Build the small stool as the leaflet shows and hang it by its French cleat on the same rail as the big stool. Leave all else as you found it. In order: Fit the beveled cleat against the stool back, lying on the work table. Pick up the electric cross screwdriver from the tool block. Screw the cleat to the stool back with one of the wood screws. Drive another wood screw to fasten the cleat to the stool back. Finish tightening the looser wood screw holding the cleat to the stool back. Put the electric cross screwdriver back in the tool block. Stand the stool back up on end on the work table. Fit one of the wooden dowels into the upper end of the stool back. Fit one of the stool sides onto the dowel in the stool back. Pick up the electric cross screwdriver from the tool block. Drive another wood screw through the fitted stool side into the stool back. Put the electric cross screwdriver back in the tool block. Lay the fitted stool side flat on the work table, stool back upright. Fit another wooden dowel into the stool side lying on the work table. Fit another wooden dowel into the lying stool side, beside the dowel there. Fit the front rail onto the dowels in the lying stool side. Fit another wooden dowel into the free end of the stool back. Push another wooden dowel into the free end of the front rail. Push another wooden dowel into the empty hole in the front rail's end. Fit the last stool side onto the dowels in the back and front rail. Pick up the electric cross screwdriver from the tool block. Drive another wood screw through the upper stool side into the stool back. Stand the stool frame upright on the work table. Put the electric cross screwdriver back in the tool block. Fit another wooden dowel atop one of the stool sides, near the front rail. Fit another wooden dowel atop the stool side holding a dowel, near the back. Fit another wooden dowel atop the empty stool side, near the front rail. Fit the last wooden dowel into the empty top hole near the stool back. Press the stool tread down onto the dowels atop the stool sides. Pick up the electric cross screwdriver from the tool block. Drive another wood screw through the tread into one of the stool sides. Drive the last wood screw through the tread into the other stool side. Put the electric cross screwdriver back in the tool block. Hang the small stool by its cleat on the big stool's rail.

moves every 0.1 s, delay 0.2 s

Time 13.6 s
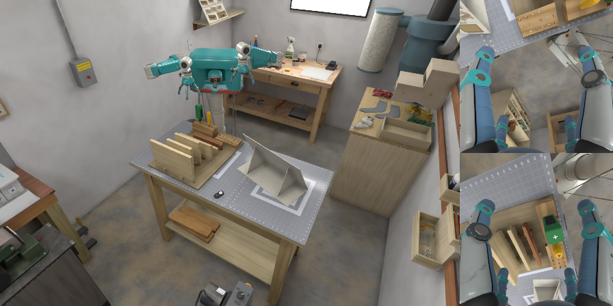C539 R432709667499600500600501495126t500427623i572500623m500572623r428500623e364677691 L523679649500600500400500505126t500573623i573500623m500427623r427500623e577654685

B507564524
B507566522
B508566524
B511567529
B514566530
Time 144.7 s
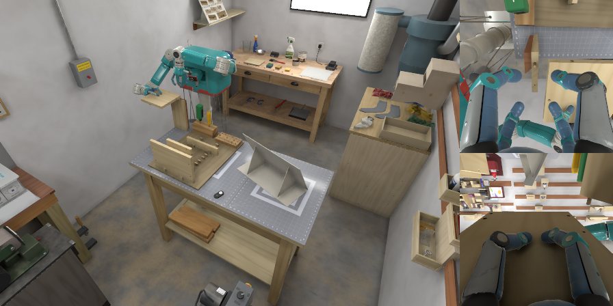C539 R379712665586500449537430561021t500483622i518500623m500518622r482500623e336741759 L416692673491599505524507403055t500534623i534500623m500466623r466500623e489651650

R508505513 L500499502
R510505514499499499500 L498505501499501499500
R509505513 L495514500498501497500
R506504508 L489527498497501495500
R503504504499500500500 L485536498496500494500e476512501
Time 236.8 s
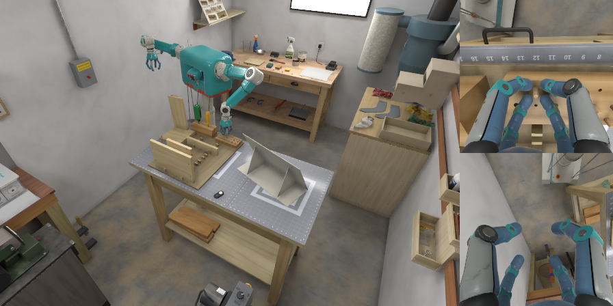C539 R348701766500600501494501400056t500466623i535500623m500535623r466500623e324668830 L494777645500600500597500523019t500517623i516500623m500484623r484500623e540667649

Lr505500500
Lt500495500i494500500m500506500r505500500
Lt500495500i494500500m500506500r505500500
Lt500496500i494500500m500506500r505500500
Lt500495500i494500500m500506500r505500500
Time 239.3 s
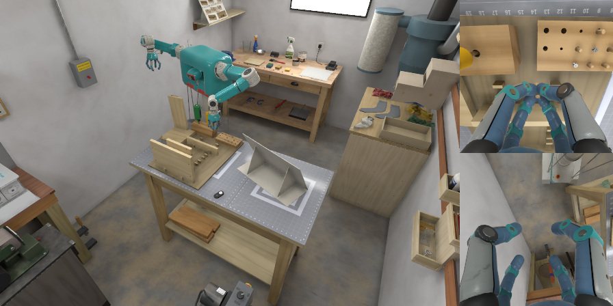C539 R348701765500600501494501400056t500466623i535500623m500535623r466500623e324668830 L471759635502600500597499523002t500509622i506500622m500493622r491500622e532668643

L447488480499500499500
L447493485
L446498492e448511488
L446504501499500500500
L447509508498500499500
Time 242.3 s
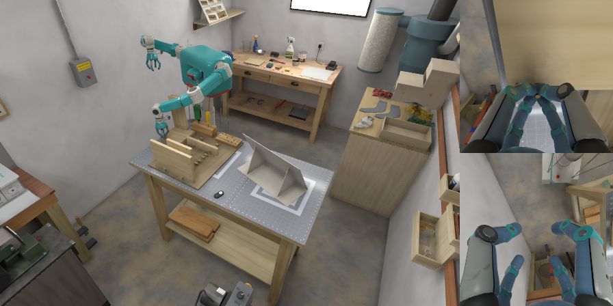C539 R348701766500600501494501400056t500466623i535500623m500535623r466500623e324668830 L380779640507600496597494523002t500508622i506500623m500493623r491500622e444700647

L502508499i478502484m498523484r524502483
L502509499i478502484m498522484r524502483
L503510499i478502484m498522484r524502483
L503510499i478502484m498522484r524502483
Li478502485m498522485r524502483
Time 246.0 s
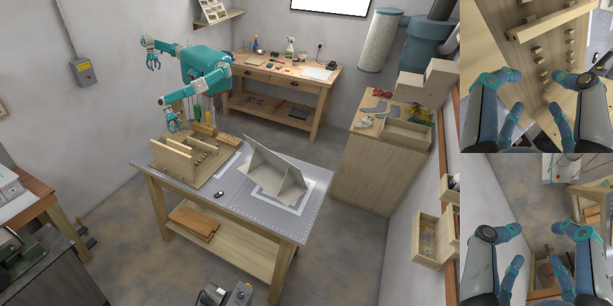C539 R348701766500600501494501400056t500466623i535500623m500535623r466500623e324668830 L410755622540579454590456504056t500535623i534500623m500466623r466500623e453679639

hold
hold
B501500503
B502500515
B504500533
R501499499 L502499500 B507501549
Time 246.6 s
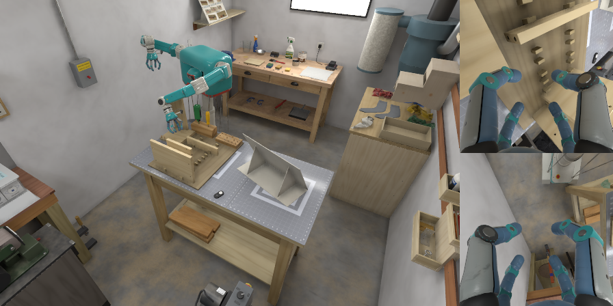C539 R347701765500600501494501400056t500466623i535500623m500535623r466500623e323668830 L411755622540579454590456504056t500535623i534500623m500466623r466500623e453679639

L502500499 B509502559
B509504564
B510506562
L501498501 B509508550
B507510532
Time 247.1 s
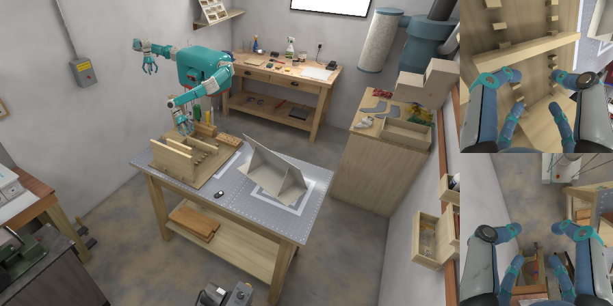C539 R345701744500600501513501401056t500466623i535500623m500535623r466500623e309668803 L435755616549579462587456521056t500535623i534500623m500466623r466500623e473679640

L499498501 B504512519
hold
R502498504 L500498503
hold
hold
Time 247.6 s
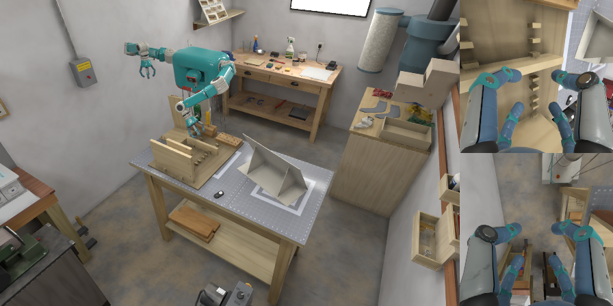C539 R345701729500600502525502403056t500466623i535500623m500535623r466500623e302668784 L449755613553579469584456531056t500535623i534500623m500466623r466500623e485679642

hold
hold
hold
L501500502 B500500500
L498512503
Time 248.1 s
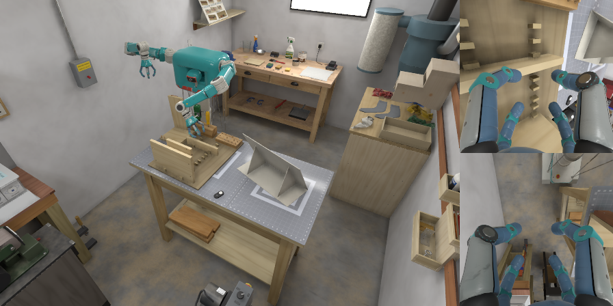C539 R345701729500600501525501403056t500466623i535500623m500535623r466500623e303668784 L449755613553579469584456531056t500535623i534500623m500466623r466500623e485679642

L497524503
L501528501499501500500
L507523497
L507513498
hold
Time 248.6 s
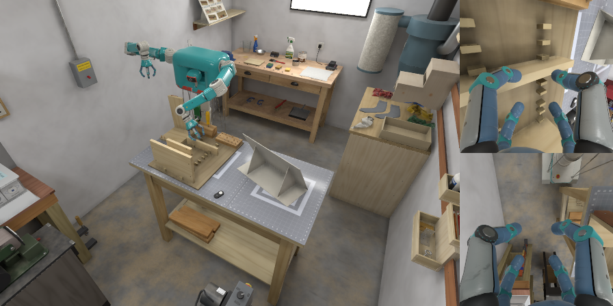C539 R345701730500600501525501403056t500466623i535500623m500535623r466500623e303668784 L449764614553579468584456531056t500535623i534500623m500466623r466500623e483685642

hold
hold
hold
L501499500
hold
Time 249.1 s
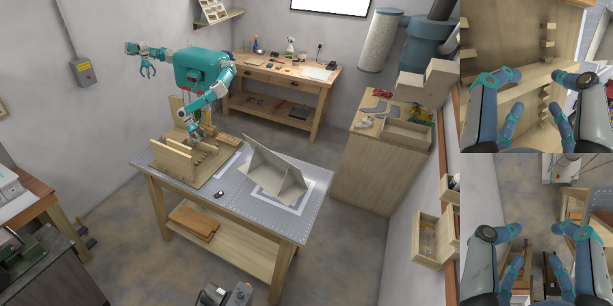C539 R345701730500600501525501403056t500466623i535500623m500535623r466500623e303668784 L450767613553579467584456531056t500535623i534500623m500466623r466500623e483687642

hold
L500498501
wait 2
L503502499i499500500
L506505497t500494499i491500498m500509498r509500498
L509510495501500500500t500497500i497500500m500503500r503500500
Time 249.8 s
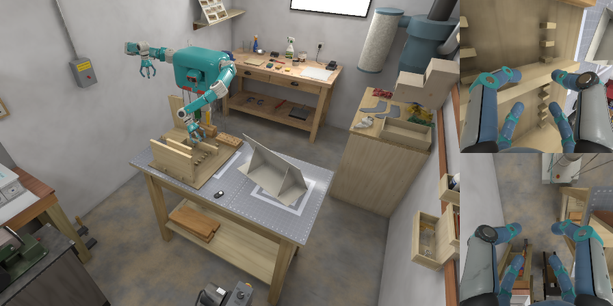C539 R345701730500600501525501403056t500466623i535500623m500535623r466500623e303668784 L450767613553579467584456531056t500535623i534500623m500466623r466500623e483687642

L511514494t500492498i489500497m500511497r511500497
L513517493t500484495i478500492m500522492r522500492
L512516493t500501501i503500501m500498501r498500501
L510513495
L508510496t500510503i513500504m500486505r486500505
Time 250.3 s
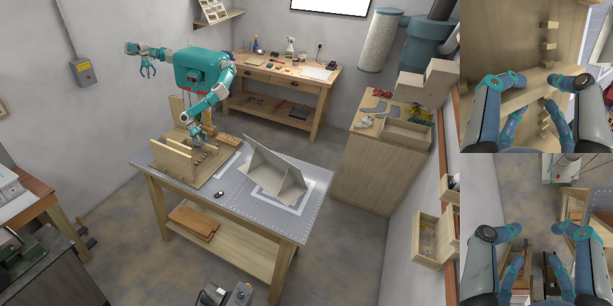C539 R345701730500600501525501403056t500466623i535500623m500535623r466500623e303668784 L455774610553579468584456531033t500525621i522500620m500478620r478500620e486691642

L504504498t500504501i506500502m500493502r493500502
Lt500501500i502500500m500498500r498500500
Li499500500
Lt500495500i495500500m500505500r505500500
Lt500488500i488500500m500512500r512500500
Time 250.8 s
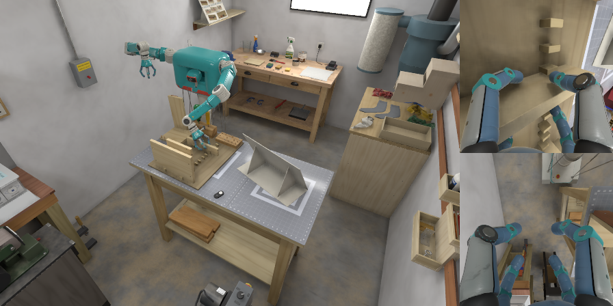C539 R345701730500600501525501403056t500466623i535500623m500535623r466500623e303668784 L458778608553579468584456531050t500531623i532500623m500468623r468500623e487694642

Lt500488500i488500500r512500500
Lt500488500i487500500m500512500r513500500
Lt500496498i493500497m500507497r507500497
Lt500487492i480500489m500520489r520500489
Lt500478485i470500478m500530478r530500478
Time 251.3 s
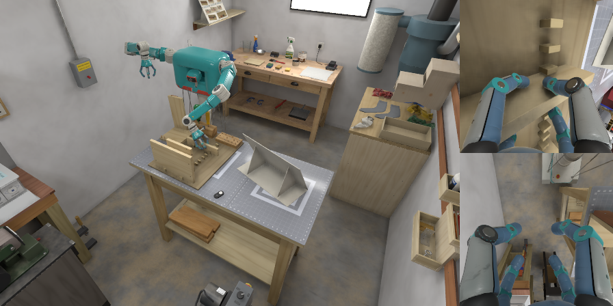C539 R345701730500600501525501403056t500466623i535500623m500535623r466500623e303668784 L458778608553579468584456531027t500520624i521500624m500479624r479500624e487694642

Lt500477486i469500478m500531479r531500478
Lt500479486m500530479
Lt500476484i466500474m500533475r534500474
Lt500477485i467500475m500533476r533500475
Lt500478486i468500476m500532477r532500476
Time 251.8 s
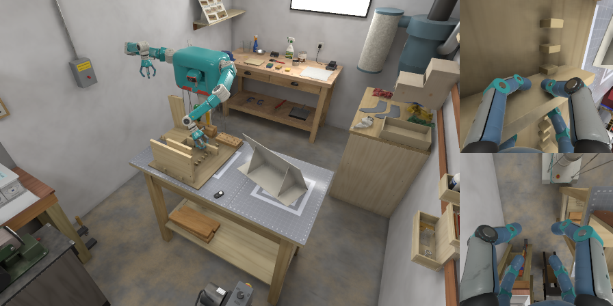C539 R345701730500600501525501403056t500466623i535500623m500535623r466500623e303668784 L458778608552579468585456531022t500517622i518500622m500482622r482500622e487694642

Lt500475483i465500472m500535472r536500471
Lt500473480i462500467m500538468r538500467
Lt500472478i461500464m500539465r540500464
L500493501
L499486501t500472479e501488499
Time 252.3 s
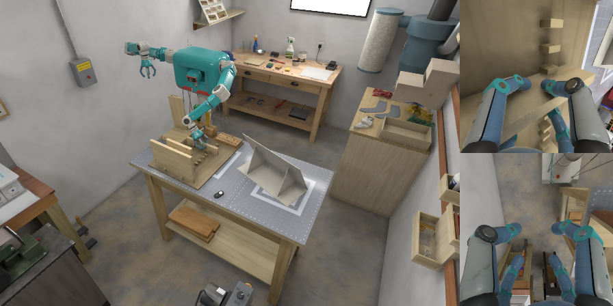C539 R345701730499600501525501403056t500466623i535500623m500535623r466500623e303668784 L458778608552579468585456530022t500517621i518500622m500482622r482500622e487694642

L497474502500500501500
L493463504501500502500
L483461509505499507500
L471465514509499513500t500476484i464500471m500536471r536500470
L459470518512500519500t500478485i466500474m500534474r534500473
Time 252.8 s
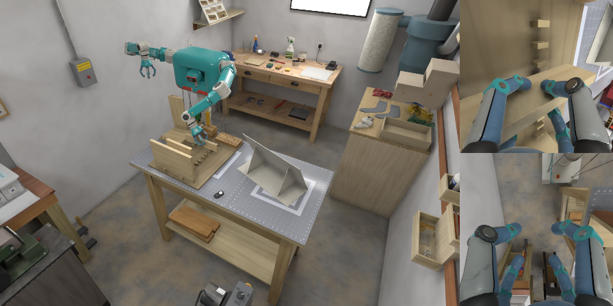C539 R345701730500600501525501403056t500466623i535500623m500535623r466500623e303668784 L456769609551580468585457530021t500517621i518500622m500482622r482500622e489687641

L451474521514500523500t500475483i463500470m500537470r537500469e502491500
R502499496 L448476523515500525500t500472480i461500465m500539465r540500464e500495500
R504499490e501497490 L448476523516499526500e500499499
R508499479500500499500e503494480 L449476522516499526500e499504499
R511499467499500499500e505494469 L449477522515500526500t500473480e497508500
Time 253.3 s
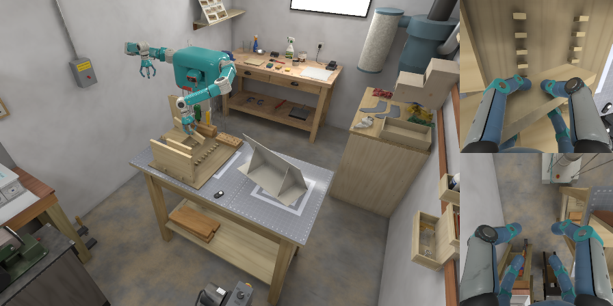C539 R346701729500600501525501403056t500466623i535500623m500535623r466500623e303668783 L433754619519597488596484524021t500517621i518500622m500482622r482500622e490680641

R514499456499500499500e509493459 L448479522515500525500e494512501
R516499448498501498500e513496452 L447480522516500525500e491516501
R517499445 L447484522516500526500e488520502
R517499445498500499500 L447490523515499526500
R518499445498500499500 L450500522514499524500
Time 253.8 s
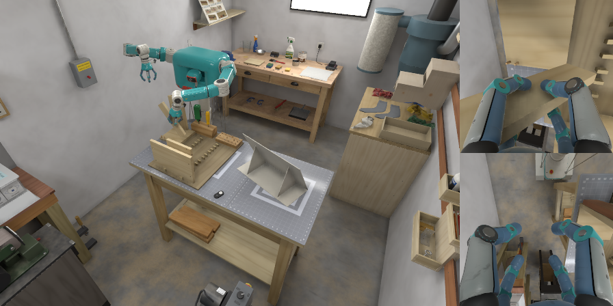C539 R352702709502600500524500403056t500466623i535500623m500535623r466500623e307665764 L403743631473595517594522525021t500517621i518500622m500482622r482500622e488685641

R518499445498500498500 L454507521513500522500
R518499445498500498500 L470516514509500515500
R518499445 L488522506504500507500
R518499445498501499500 L499517502
R518500446498501498500e542496464
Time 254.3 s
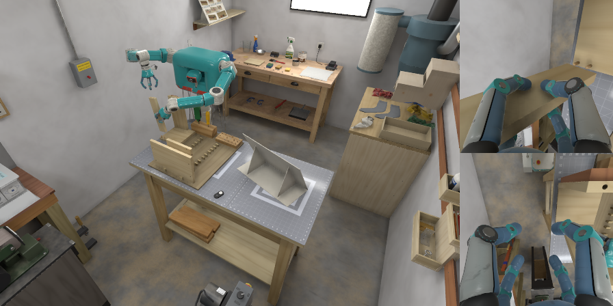C539 R361702679504600498524497403056t500466623i535500623m500535623r466500623e321667739 L378744642439570538579550535021t500517621i518500622m500482622r482500622e479701645

R516499451 L501499501
R514499458498500499500
R510499469498500499500
R506499481
R503498492
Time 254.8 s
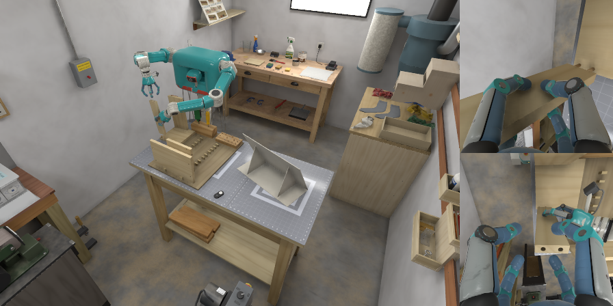C539 R370702651507600497523495403056t500466623i535500623m500535623r466500623e344665720 L377749642438568538578551535021t500517621i518500622m500482622r482500622e478705646

hold
hold
R501499501
hold
hold
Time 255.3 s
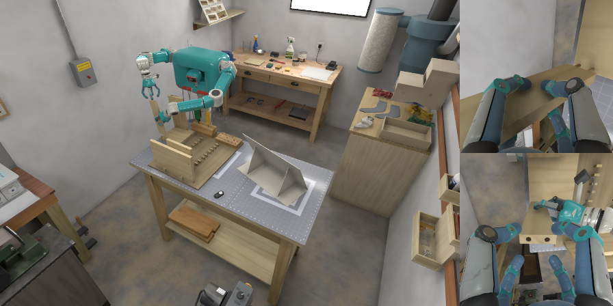C539 R372702645507600496523494403056t500466623i535500623m500535623r466500623e351665717 L377749642438568538578551535021t500517621i518500622m500482622r482500622e478705646

R501502500 L500503502500498502500t500473481i461500464m500539464r540500463
R501507500 L500507503499497503500
R502511499 L501509503499498502500
R501514499 L501507502499499502500
R501516499 L500506502500499501500
R502518499 L500503501
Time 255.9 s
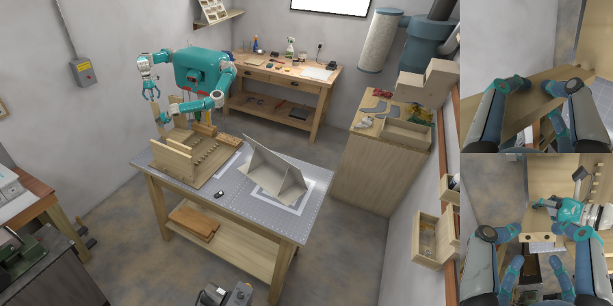C539 R372706645507600496523494403056t500466623i535500623m500535623r466500623e351667717 L377751642435567536576554537021t500517621i518500622m500482622r482500622e480707647

R503521500 L501501501
R503523500
R502525500
R502525500
R503525500
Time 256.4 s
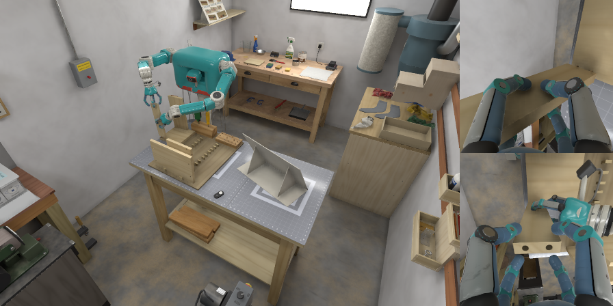C539 R373717644507600496523494403056t500466623i535500623m500535623r466500623e350673716 L377754642434566535575554538021t500517621i518500622m500482622r482500622e480709647

R503523500e501510498
R502517501
R501510501
R501504501
hold
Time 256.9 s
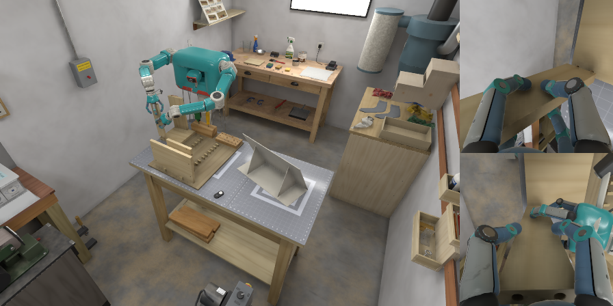C539 R374730643507600496523494403056t500466623i535500623m500535623r466500623e350680716 L377754642434566535575555538021t500517621i518500622m500482622r482500622e480709647

Lt500474482
hold
R500499501
R501501501
R501503501 L501499501
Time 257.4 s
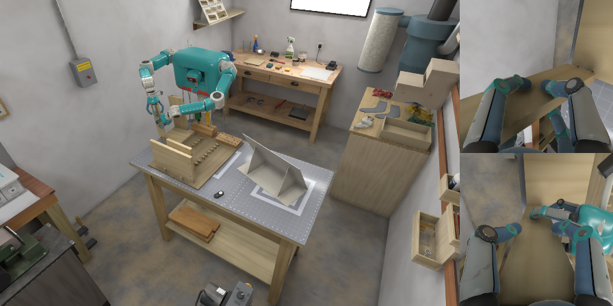C539 R374732643507600496523494403056t500466623i535500623m500535623r466500623e350681716 L377754642434566535575555537021t500517621i518500622m500482622r482500622e480709647

R501504501 L501501501
R501504501 L501503501
R501504501 L501505501
R501504501 L502506501
R501505501 L502507501
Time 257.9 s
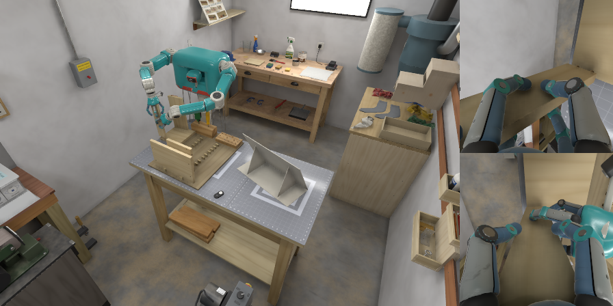C539 R374734643507600495523494403056t500466623i535500623m500535623r466500623e350682716 L377754642434566535575555537021t500517621i518500622m500482622r482500622e480709647

R501507501 L502509500
R501508500 L502510500
R502509500 L502511500e499502502
R502511500 L502512500
R502512500 L502513500t500474483i461499464m499540463r540499463
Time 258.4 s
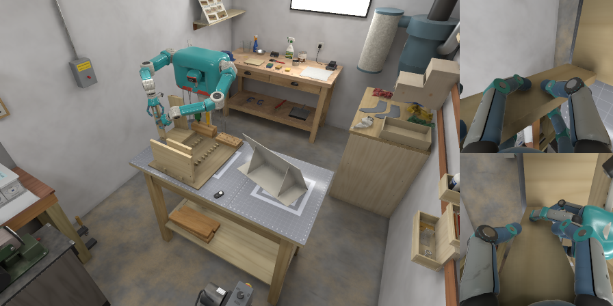C539 R374736643507600495523494403056t500466623i535500623m500535623r466500623e350683715 L377755642433566535574555537021t500517621i518500622m500482622r482500622e480711648

R502514500 L502515500
R502515500 L502516500
R502516500501500500500 L502516500t500472479m500539465r539500465
R502517499 L503517500
R502518499 L503518500
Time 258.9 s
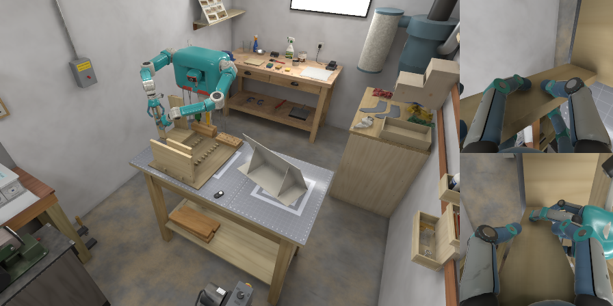C539 R374737643507600495523493403056t500466623i535500623m500535623r466500623e351684715 L377757642433565535574556537021t500517621i518500622m500482622r482500622e480711648

R502519500 L503519500
hold
hold
hold
R502518499 L503518500
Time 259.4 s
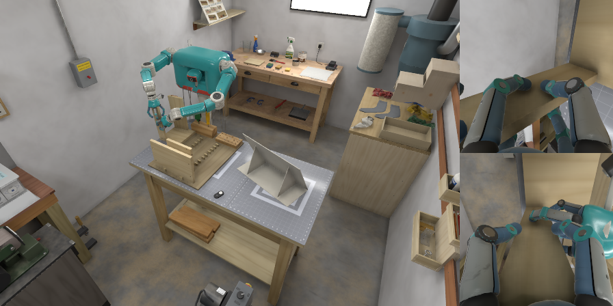C539 R374738643507600495523494403056t500466623i535500623m500535623r466500623e351685715 L377758642432565535573557537021t500516621i518500622m500482622r482500622e480712648

R502519499 L503520500
R502520499 L503521500
R502521499 L503522499
R502522499 L503523499
L503523499
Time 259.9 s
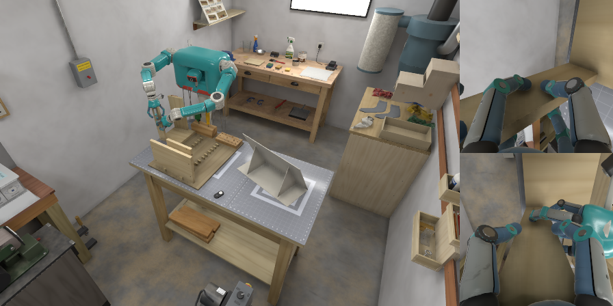C539 R374739643507600495523494403056t500466623i535500623m500535623r466500623e352685715 L377758642432565535573557537021t500516621i518500622m500482622r482500622e479712649

L503523499
R502521499
hold
hold
R502522499 L503523499
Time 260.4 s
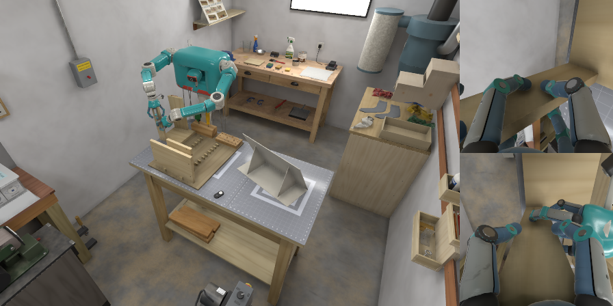C539 R374739643507600495523493403056t500466623i535500623m500535623r466500623e352685715 L377759642432564535573557537021t500516621i518500622m500482622r482500621e479713649

R502523499 L503524499
L503525499
L503525499
hold
hold
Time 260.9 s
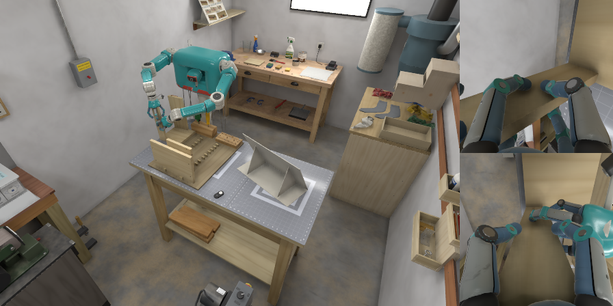C539 R374739643507600495523493403056t500466623i535500623m500535623r466500623e352685715 L377759642432564535573557537021t500516621i518500622m500482622r482500621e479713649

hold
hold
hold
hold
hold
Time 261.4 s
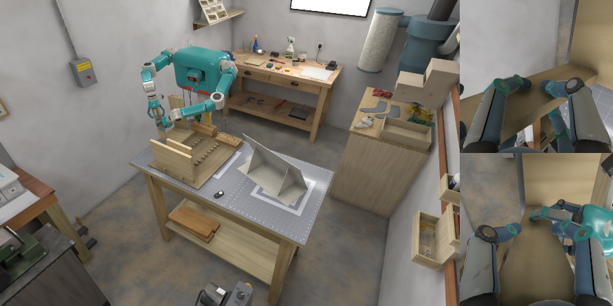C539 R374739643507600495523494403056t500466623i535500623m500535623r466500623e352685715 L377759642432564535573557537021t500516621i518500622m500482622r482500621e479713649

hold
hold
hold
hold
hold
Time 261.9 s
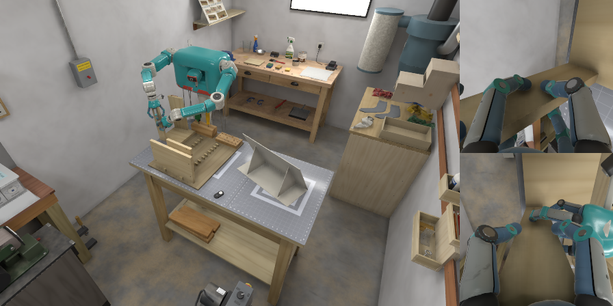C539 R374739643507600495523494403056t500466623i535500623m500535623r466500623e352685715 L377759642432564535573557537021t500516621i518500622m500482622r482500621e479713649

hold
hold
R502519499 L503521499
R502515500 L503517500
R501511500 L502513500
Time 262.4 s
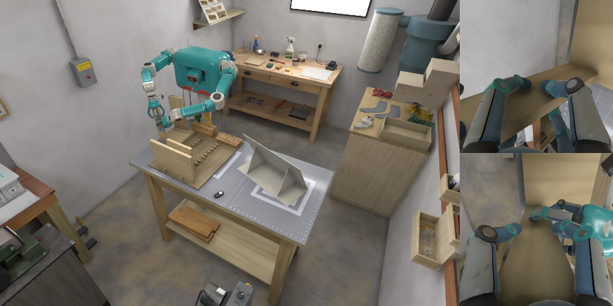C539 R374739643507600495523494403056t500466623i535500623m500535623r466500623e352685715 L377759642432564535573557537021t500516621i518500622m500482622r482500621e479713649

R501507500 L502510500t500478486i467500476m500533476r533500476
Lt500492496i487500494m500513494r513500494
Lt500501500i501500500m500499500r499500500
Lt500502500i502500500m500498500r498500500
Lt500503500i504500500m500498500r497500500
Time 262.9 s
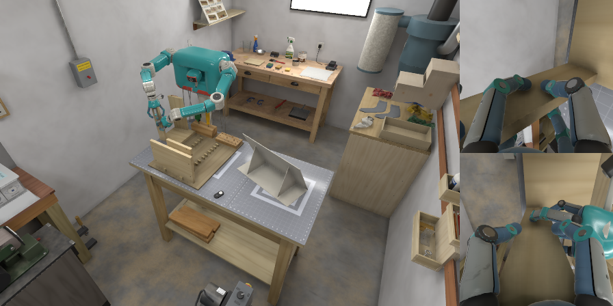C539 R374739643507600496523494403056t500466623i535500623m500535623r466500623e351685715 L377759642433565535574556537022t500517621i518500622m500481622r482500622e480712648

Lt500504500i504500500m500498500r497500500
Lt500509501i509500500m500493500r492500500
Lt500509502i508500501m500491500r491500501
hold
Lm500497501r497500501
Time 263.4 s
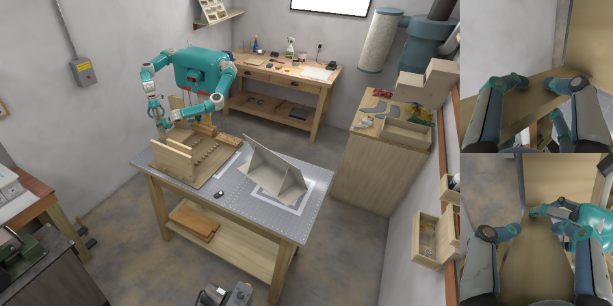C539 R374739643507600495523494403056t500466623i535500623m500535623r466500623e351685715 L378762642434566535575555538034t500523621i524500622m500476623r476500622e479713649

R502506501 L501498499
R501502501 L505494497r501500500
R501494501 L512488494t500499500i499500500m500503500r502500500
R500480502 L523483490499500499500t500495499i493500498m500508498r508500498
R498465503 L534481488499500498500t500497500i498500500m500503500r503500500e530485488
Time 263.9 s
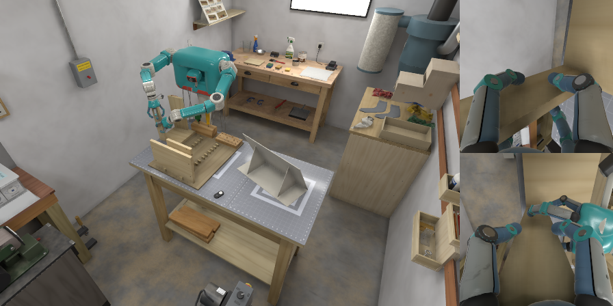C539 R374739643507600496523494403056t500466623i535500623m500535623r466500623e351685715 L378761642434566535575554538047t500529623i529500623m500469623r470500623e480713648

R498457504 L546486488497500495500t500492498i488500497m500512496r513500496
R498455505499500499500 L554495488495501492500t500485494i479500491m500522490r522500490
R496457510498500496500 L559502488495501490500t500482492i475500487m500526487r526500487
R494461517495500492500e468485517 L559504488495501489500t500505503i507500504m500493504r493500504
R491466528491500486500e449495530 L557504489494501489500t500511506r484500508
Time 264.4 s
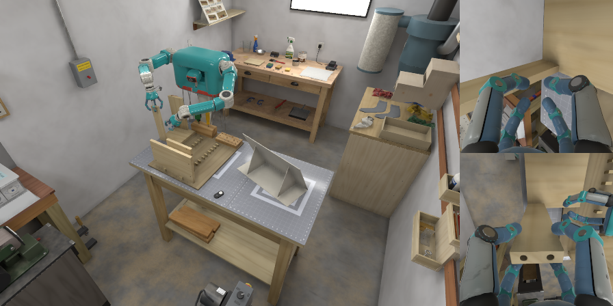C539 R373722644508600495523494403056t500466623i535500623m500535623r466500623e349676716 L399755635439573532579550535023t500519620i517500620m500483619r484500619e498705643

R490472538488499480500e438510543 L555504491494501490500t500510505i514500507m500486507r485500507
R489475546486499476500e437522554 L556504492495500490500
R489475550484500474500e442526562 L559504492494500489500t500499501i500500501m500500501r500500501e535482506
R489476552484500473500 L560504496494501489500t500496499i494500498m500506498r505500498e536481509
R489476552484499473500 L560503500494501490500t500498500i499500500m500502500r501500500e536482512
